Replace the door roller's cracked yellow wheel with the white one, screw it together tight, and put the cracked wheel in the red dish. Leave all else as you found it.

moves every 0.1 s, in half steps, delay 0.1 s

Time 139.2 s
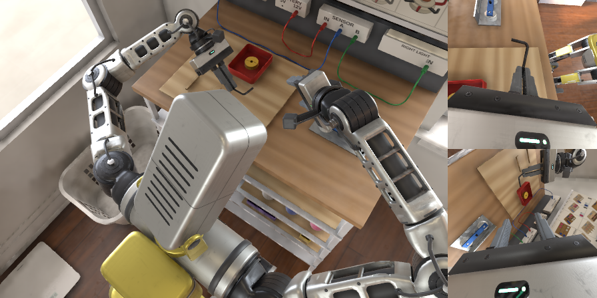C561 R531661372472565571451427547050e577650272 L492702407551567447425506435004e402688406

L423534546516482525500
L424532545516484525500
L426532541515484522500
L437528535514484519500
L452520528510488515500
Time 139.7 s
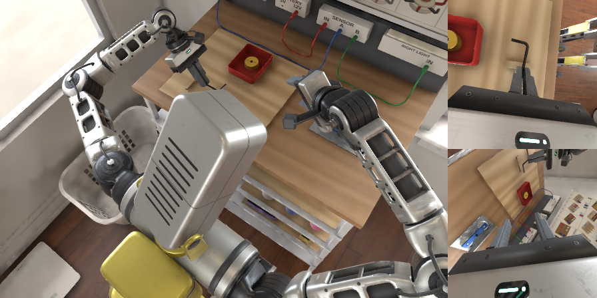C561 R531661372472565571451427547050e577650272 L471711420542584466436500423004e390687401

L472510517507494508500
L489504508503498504500
hold
hold
hold
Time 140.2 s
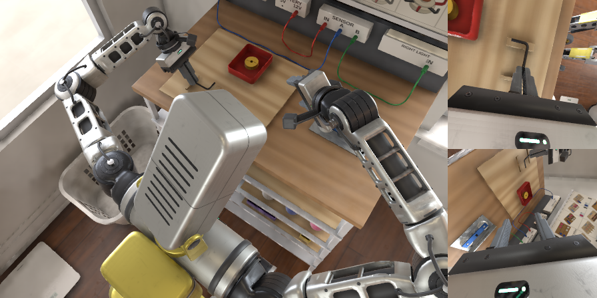C561 R531662372472565571451427547050e577650272 L464714424537589473441500419004e387687399

L500512500
L500526500
L500532500
L500528500
L500516500
